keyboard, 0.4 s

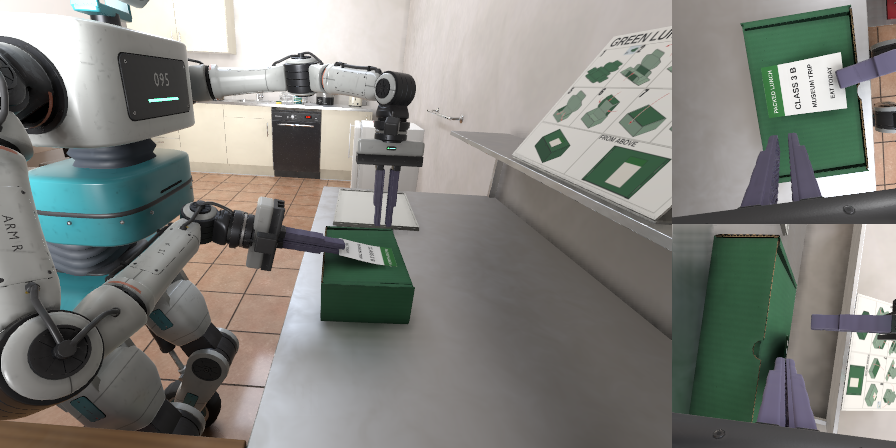R 17 296 584, 96 22 17, 22 -97 0, 0. L 113 265 657, 0 100 -9, -100 0 1, 12. Camera 398, 2 39 92, 100 -5 0

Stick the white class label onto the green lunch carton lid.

R> a1 f3 w1 L> a5 f23 s49
